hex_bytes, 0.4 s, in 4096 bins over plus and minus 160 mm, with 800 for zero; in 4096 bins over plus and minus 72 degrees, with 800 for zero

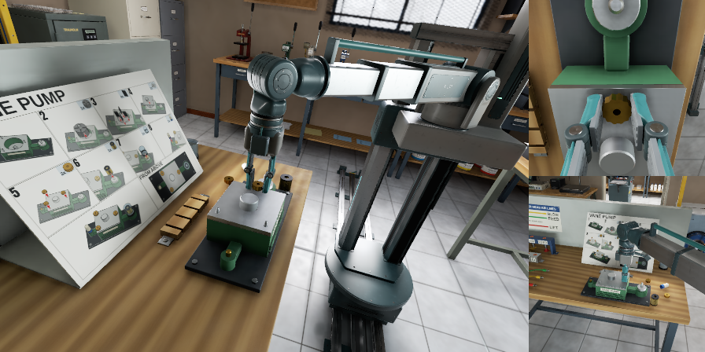R 25 316 504, 0 100 0, 97 0 -23, 25. Base. Camera 411, 6 51 86, 99 -12 0

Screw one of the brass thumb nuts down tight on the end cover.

8038068037F88079D3A0B800800800
